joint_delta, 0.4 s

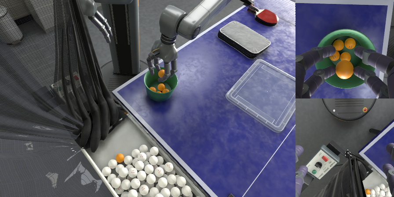R joints 143 38 -133 130 -60 64 159, 366 -56 278, 0 0 -100, 0 100 0, 151, tips 22 -87 176, 22 87 176, -22 87 176, -22 -87 176. L joints 100 85 -110 123 -94 73 -97, 466 269 164, 12 -10 -99, -70 -71 -1, 34, tips 22 26 176, 22 -27 176, -22 -27 176, -22 27 176. Torso joints 642. Camera 1031 229 823, -54 -1 -84, -6 100 3

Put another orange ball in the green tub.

R501499500500500500501500 L497517501509501506496500i500500500m500502500r500499499
